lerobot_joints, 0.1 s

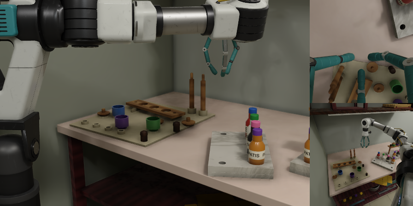R joints 82 76 -64 78 -96 104 53, 501 -535 197, 3 1 -100, -61 79 -1, 31, tips 0 -22 199, 19 11 200, -19 11 200. Torso joints 369. Base. Camera -901 -483 467, 96 12 -26, 12 -99 -3
{"j1.pos": 81.6, "j2.pos": 76.3, "j3.pos": -64.0, "j4.pos": 78.5, "j5.pos": -95.7, "j6.pos": 103.9, "j7.pos": 52.9, "grip.pos": 17, "thumb_x.pos": 0.0, "thumb_y.pos": -22.1, "thumb_z.pos": 199.3, "index_x.pos": 18.5, "index_y.pos": 10.7, "index_z.pos": 199.6, "middle_x.pos": -18.7, "middle_y.pos": 10.7, "middle_z.pos": 199.6, "t1.pos": 368.9, "forward.pos": 0.0, "left.pos": 0.0, "turn_left.pos": 0.0}

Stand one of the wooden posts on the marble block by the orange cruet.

{"j1.pos": 85.3, "j2.pos": 65.1, "j3.pos": -64.6, "j4.pos": 68.7, "j5.pos": -100.2, "j6.pos": 106.1, "j7.pos": 41.5, "grip.pos": 18, "thumb_x.pos": 0.0, "thumb_y.pos": -22.3, "thumb_z.pos": 199.4, "index_x.pos": 18.9, "index_y.pos": 10.8, "index_z.pos": 199.7, "middle_x.pos": -19.1, "middle_y.pos": 10.8, "middle_z.pos": 199.7, "t1.pos": 368.9, "forward.pos": 0.1, "left.pos": 0.0, "turn_left.pos": 0.0}
